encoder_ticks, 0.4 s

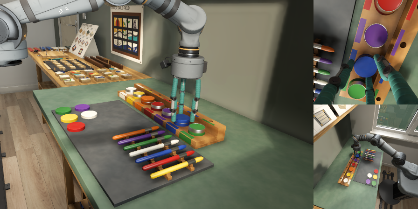R joints 19 -5 61 56 -20 74 -4, 685 -171 852, 0 0 -100, 52 85 0, 54. Torso joints 736. Base. Camera 183 -732 1158, 54 77 -34, 83 -56 5
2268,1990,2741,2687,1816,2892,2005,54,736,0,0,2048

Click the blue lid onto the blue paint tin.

2270,1990,2742,2685,1820,2894,2000,67,736,0,0,2048
